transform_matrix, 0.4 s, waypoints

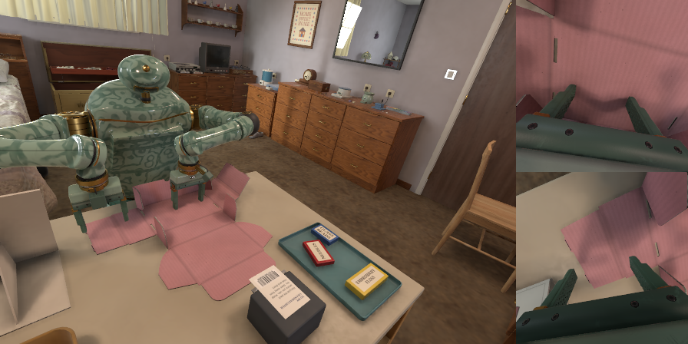R 552 -258 52, -2 9 -100, 17 98 9, 90. L 526 4 15, 0 0 -100, 1 -100 0, 86. Base. Camera 1230 -381 550, -64 63 -45, 65 75 13
right matrix: -0.986 0.166 -0.018 0.552 0.164 0.982 0.092 -0.258 0.033 0.088 -0.996 0.052; gripper: 0.090
left matrix: 1.000 0.011 0.000 0.526 0.011 -1.000 0.000 0.004 0.000 0.000 -1.000 0.015; gripper: 0.086
base: 0.000 0.000 0.000

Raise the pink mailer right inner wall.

right matrix: -0.999 0.044 -0.007 0.557 0.043 0.996 0.077 -0.266 0.010 0.077 -0.997 0.011
left matrix: 1.000 0.009 -0.005 0.527 0.009 -1.000 0.004 0.004 -0.005 -0.004 -1.000 0.005
